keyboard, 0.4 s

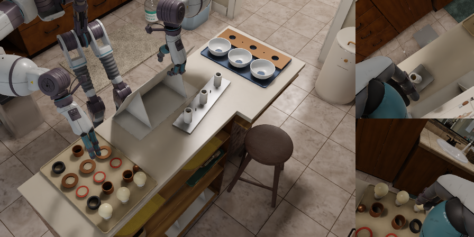R -337 1047 748, 0 100 1, 55 1 -84, 119, tips 21 -14 152, 30 130 154, 6 130 155. L -48 965 1069, -37 86 33, -64 -50 58, 45, tips 22 -25 153, 30 -90 155, 6 -91 154. Camera 1267, 0 78 63, 100 0 0

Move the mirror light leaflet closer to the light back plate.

L> a14 f33 w12 x14 thumb 0 -7 -1 index -1 6 -1 middle 0 2 0
